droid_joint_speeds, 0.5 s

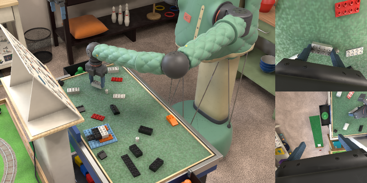R joints 104 59 -86 98 -81 105 -140, 774 -411 370, 0 0 -100, 0 100 0, 110. L joints 92 16 -103 96 90 -77 103, 732 -118 53, 0 0 -100, -39 92 0, 62. Torso joints 564. Base. Camera 1489 1254 1198, -48 -63 -61, -80 60 1

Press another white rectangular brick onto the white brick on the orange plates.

[0.01, 0.00, -0.01, -0.01, 0.00, 0.00, 0.00, 0.00, 0.09, 0.27, 0.03, 0.02, 0.08, -0.06, -0.59, 0.52, -0.004, 0.000, 0.000, 0.000]
